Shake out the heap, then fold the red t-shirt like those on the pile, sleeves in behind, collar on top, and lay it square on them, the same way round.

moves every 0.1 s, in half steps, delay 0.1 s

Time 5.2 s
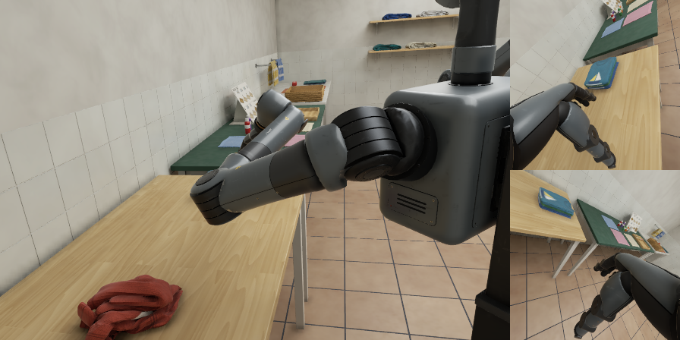C519 R633582552500600501451500587096t517487622i529606623m506607625r482607621e684486468 L502583521500600500550500413096t517513622i529394623m506393625r482393621e478564421

B500500438
L499500499 B500500443
B500500448
R497500500 B500500454
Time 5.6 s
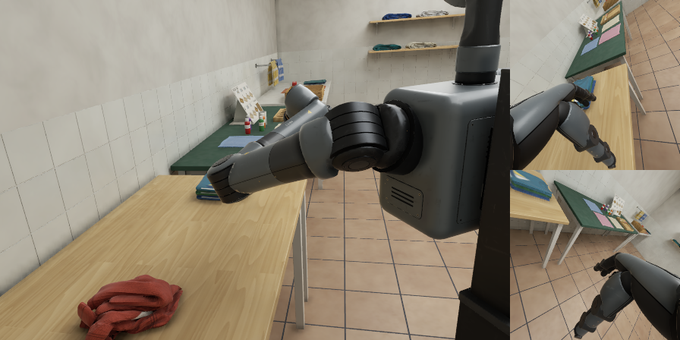C519 R661582543500600500468500595096t517487622i529606623m506607625r482607621e694486451 L526583537500600500533500405096t517513622i529394623m506393625r482393621e483564444

B500500460
L497500500 B500500466
B500500472
R497498500 B500500479
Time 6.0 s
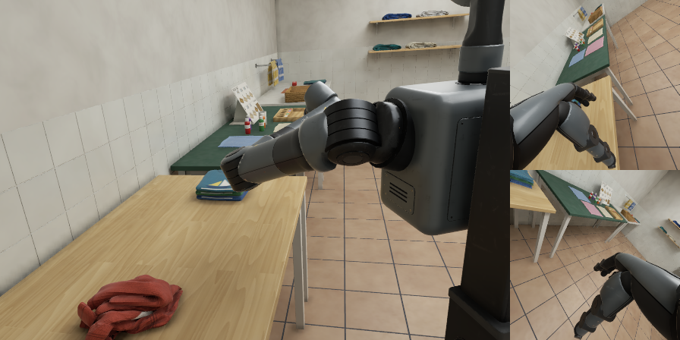C519 R677582534501600500481500598096t517487622i529606623m506607625r482607621e699486438 L543583545500600500520500402096t517513622i529394623m506393625r482393621e489564458

L499500499 B500500486
L497500497 B500500492
R497500500 B502500497
B510500500
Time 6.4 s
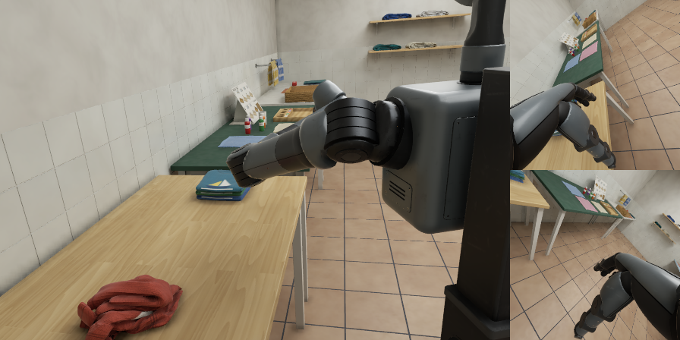C519 R683582530501600500485500599096t517487622i529606623m506607625r482607621e701486434 L550583548500600500516500401096t517513622i529394623m506393625r482393621e491565463

B521500501
B533500500
B543500500
B552500500
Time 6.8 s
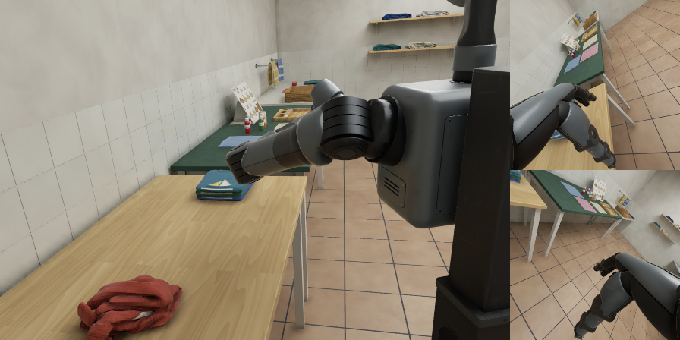C519 R682581537501600501486499599096t517487622i529606623m506607625r482607621e700486442 L549582555500600501516501401096t517513622i529394623m506393625r482393621e490565471

L499502504 B559500500
B564500500
B565500499
B564500499
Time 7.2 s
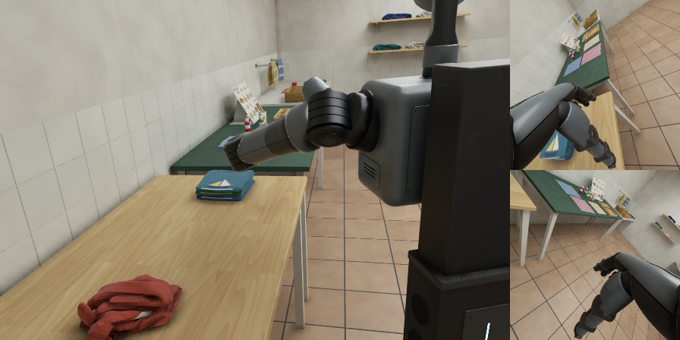C519 R678582566501600500486500599096t517487622i529606623m506607625r482607621e695486473 L544583584500600500516500401096t517513622i529394623m506393625r482393621e486564502

B562500499
B558500500
B550500500
B541500500
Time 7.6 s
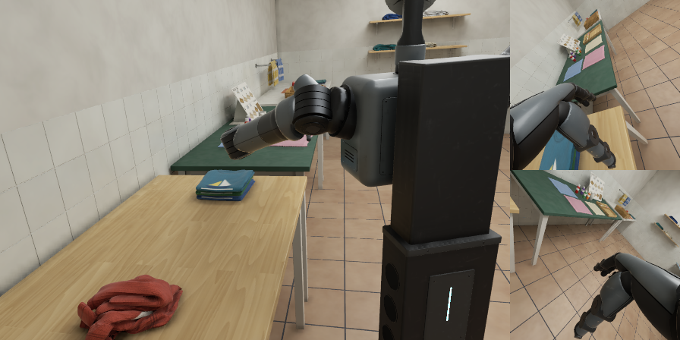C519 R675582589501600500486500599096t517487622i529606623m506607625r482607621e692486493 L541583608500600500515500401096t517513622i529394623m506393625r482393621e483564522

B531500499
B519500499
B508500500
B501500505
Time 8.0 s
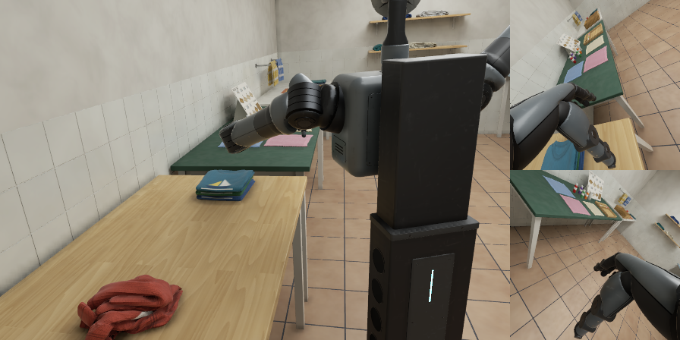C519 R673582604501600500486500599096t517487622i529606623m506607625r482607621e690486507 L539584622500600500515500401096t517513622i529394623m506393625r482393621e481564536

B499500512
B500500522
R497500503 B500500531
L495502503 B500500539
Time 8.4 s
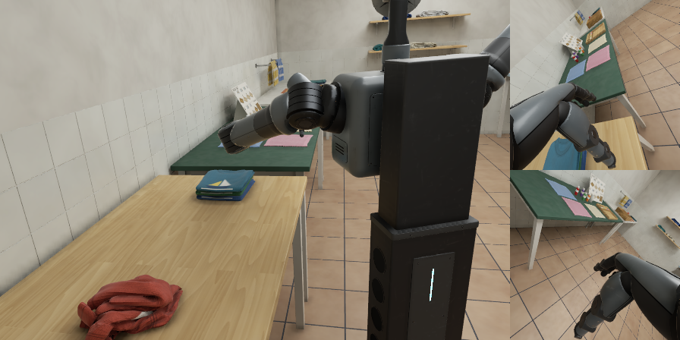C519 R669582605501600501483499599096t517487622i529606623m506607625r482607621e689486510 L535583620500600501518501402096t517513622i529394623m506393625r482393621e479564533

R496500502 B500500546
B500500553
R499498499 B500500559
L499500499 B500500564
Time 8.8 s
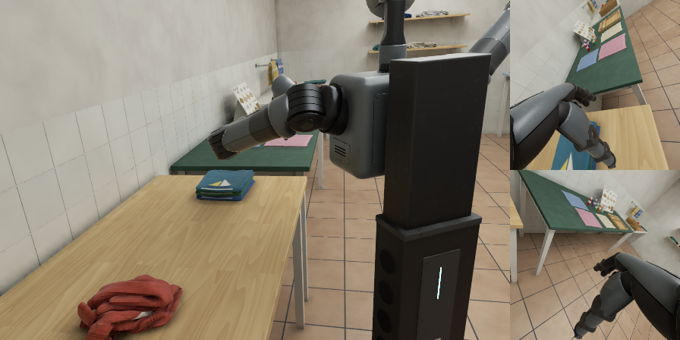C519 R651582616501600500470500595096t517487622i529606623m506607625r482607621e684486524 L516583612500600500531500405096t517513622i529394623m506393625r482393621e472564518

B500500570
B500500574
B500500578
B500500580
